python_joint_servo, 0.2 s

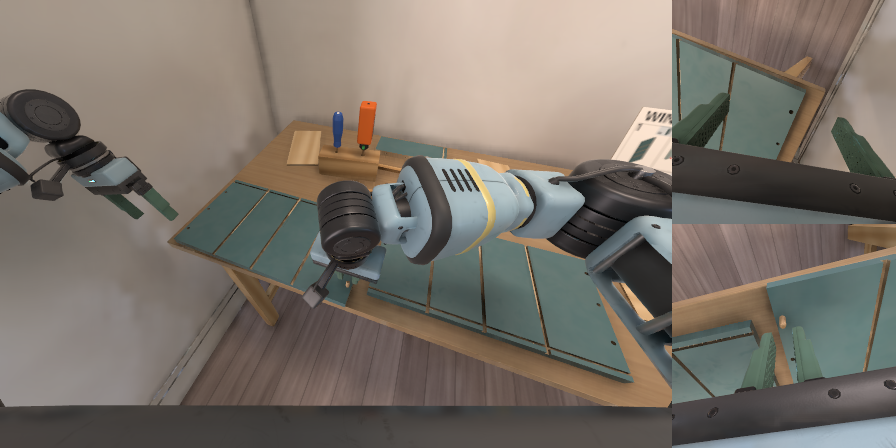R joints 116 17 -91 115 76 -94 117, 423 -25 67, 15 -6 -99, 34 94 0, 20. L joints 121 62 -88 82 104 -90 5, 545 402 115, -6 -25 -97, 26 93 -26, 110. Torso joints 339. Base. Head 0 50. Camera 213 0 475, 64 0 -77, 0 -100 0
right.servo_j([2.028, 0.300, -1.595, 1.999, 1.318, -1.637, 2.047])
right.gripper.move(0.020)
left.servo_j([2.110, 1.079, -1.531, 1.430, 1.820, -1.567, 0.083])
left.gripper.move(0.110)
torso.move(0.339)
base.move(0.000, 0.000, 0.000)
head.move(0.001, 0.873)

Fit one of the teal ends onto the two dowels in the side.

right.servo_j([2.046, 0.300, -1.572, 2.004, 1.345, -1.655, 2.047])
